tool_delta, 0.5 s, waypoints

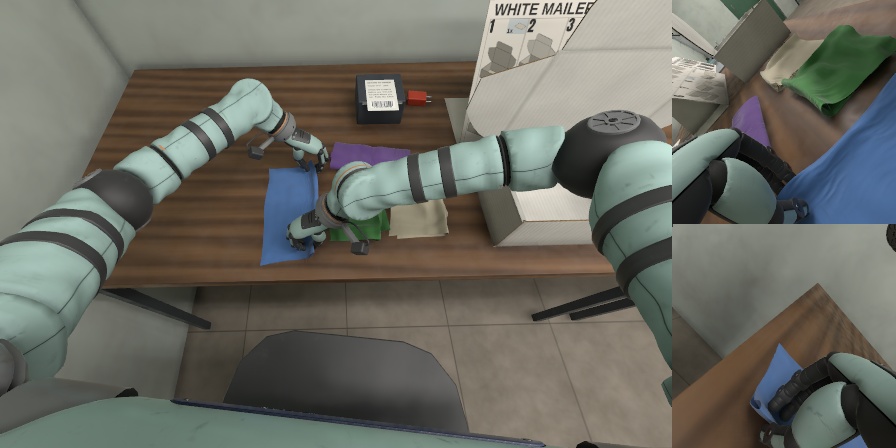R -63 546 242, 0 100 0, -100 0 -1, 13, tips 13 27 104, 18 51 105, 3 54 106. L -64 546 444, 1 100 0, -100 1 -1, 11, tips 13 -28 104, 18 -52 106, 3 -51 105. Base. Head 6 54. Camera 565, -1 88 47, 100 1 0

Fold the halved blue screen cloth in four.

R501488500499500499512t500493501i500507501m500504499 L500489500500500500514t500508501i499494500m500493499 B500500500
